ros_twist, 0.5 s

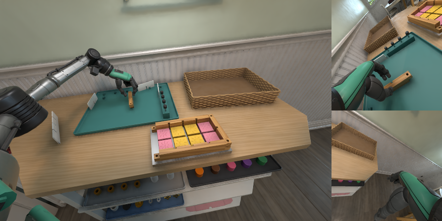R 444 -358 293, 0 0 -100, 100 0 0, 96, tips 15 -12 123, 21 106 124, 4 106 125, -13 107 122, -28 104 102. L 599 456 65, 2 -2 -100, -61 79 -3, 26, tips 15 -26 124, 24 -67 126, 6 -67 126, -10 -40 66, -22 -39 59. Base. Head 23 29. Camera 168 36 387, 70 35 -63, 39 -92 -8

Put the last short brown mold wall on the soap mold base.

right_twist: {linear: {x: 0.000, y: 0.000, z: 0.000}, angular: {x: 0.00, y: 0.00, z: 0.00}}
right_gripper: {position: 0.096}
right_thumb: {thumb_x: 0.000, thumb_y: 0.000, thumb_z: 0.000}
right_index: {index_x: 0.000, index_y: 0.000, index_z: 0.000}
right_middle: {middle_x: 0.000, middle_y: 0.000, middle_z: 0.000}
right_ring: {ring_x: 0.000, ring_y: 0.000, ring_z: 0.000}
right_little: {little_x: 0.000, little_y: 0.000, little_z: 0.000}
left_twist: {linear: {x: -0.007, y: 0.002, z: -0.041}, angular: {x: 0.01, y: -0.02, z: 0.00}}
left_gripper: {position: 0.026}
left_thumb: {thumb_x: 0.000, thumb_y: 0.000, thumb_z: 0.000}
left_index: {index_x: 0.000, index_y: 0.000, index_z: 0.000}
left_middle: {middle_x: 0.000, middle_y: 0.000, middle_z: 0.000}
left_ring: {ring_x: 0.000, ring_y: 0.000, ring_z: 0.000}
left_little: {little_x: 0.000, little_y: 0.000, little_z: 0.000}
cmd_vel: {linear: {x: 0.000, y: 0.000}, angular: {z: 0.000}}
head: {pan: 0.00, tilt: 0.00}
